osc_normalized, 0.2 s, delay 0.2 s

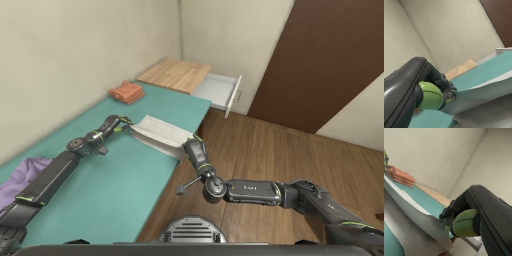R 418 29 887, 66 34 -67, 66 16 74, 0, tips 16 43 124, 23 52 126, 3 48 126, -12 47 122, -28 90 109. L 558 321 883, 61 -42 -67, -63 25 -74, 0, tips 14 -40 125, 22 -49 125, 4 -48 126, -12 -47 122, -28 -49 110. Base. Head 0 48. Camera 100 2 1362, 67 0 -74, 0 -100 0

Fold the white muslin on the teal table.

[-0.061, 0.027, -0.077, 0.000, 0.000, 0.000, 0.99, 0.000, 0.000, 0.000, 0.000, 0.000, 0.000, 0.000, 0.000, 0.000, 0.000, 0.000, 0.000, 0.000, 0.000, 0.000, -0.058, 0.027, -0.073, -0.002, 0.013, -0.013, 0.99, 0.000, 0.000, 0.000, 0.000, 0.000, 0.000, 0.000, 0.000, 0.000, 0.000, 0.000, 0.000, 0.000, 0.000, 0.000, 0.000, 0.000, 0.000, 0.000, 0.000]
